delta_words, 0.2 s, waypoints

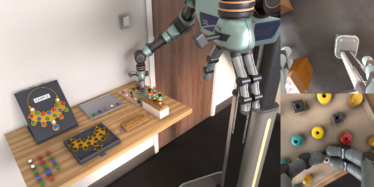R -40 734 1338, 0 100 0, -6 0 100, 5, tips 0 -13 129, 12 7 130, -12 11 130. L 163 244 428, 0 100 0, -29 0 96, 126, tips 0 75 145, 12 -74 147, -12 -74 147. Base. Camera 739, -4 49 87, 100 8 0

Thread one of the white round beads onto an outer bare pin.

R up 5 near 1 ccw 1 close 4t500503499i500501500m500498499 L right 0 tipaway 0 B500500500
